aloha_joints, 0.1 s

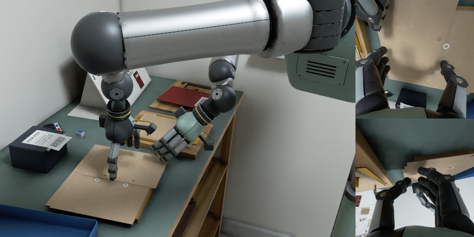R joints 74 10 -122 111 -17 -63 42, 439 118 53, 59 41 -70, -44 88 15, 14, tips 0 -17 145, 23 15 146, 0 15 147, -23 15 147. L joints 84 50 -109 106 -58 -9 71, 496 224 59, 8 -15 -98, -30 94 -17, 115, tips 0 67 145, 23 -65 147, 0 -66 147, -23 -65 147. Torso joints 815. Base. Camera -74 935 654, 44 -77 -46, -86 -51 5
[1.467, 0.868, -1.903, 1.842, -1.013, -0.150, 1.234, 0.91, 0.000, 0.067, 0.145, 0.023, -0.065, 0.147, 0.000, -0.066, 0.147, -0.023, -0.065, 0.147, 1.287, 0.177, -2.129, 1.932, -0.303, -1.094, 0.727, 0.11, 0.000, -0.017, 0.145, 0.023, 0.015, 0.146, 0.000, 0.015, 0.147, -0.023, 0.015, 0.147, 0.815, 0.000, 0.000, 0.000]

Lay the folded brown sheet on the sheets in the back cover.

[1.471, 0.836, -1.907, 1.843, -1.038, -0.181, 1.266, 1.00, 0.000, 0.076, 0.144, 0.023, -0.076, 0.145, 0.000, -0.076, 0.145, -0.023, -0.076, 0.145, 1.287, 0.177, -2.129, 1.933, -0.303, -1.095, 0.727, 0.11, 0.000, -0.017, 0.145, 0.023, 0.015, 0.146, 0.000, 0.015, 0.146, -0.023, 0.015, 0.146, 0.815, 0.000, 0.000, 0.000]
